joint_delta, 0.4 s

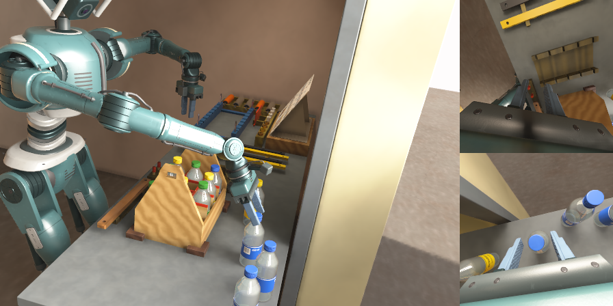R joints 88 13 -114 48 -97 48 -134, 708 -139 925, 50 0 -87, -1 -100 0, 56. L joints 118 88 -119 128 -90 89 -80, 322 360 1005, 0 0 -100, 86 -51 0, 32. Torso joints 442. Base. Camera 801 -1150 1539, -17 90 -40, 96 24 12

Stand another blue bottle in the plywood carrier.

R486494498487497490498500 B500500500
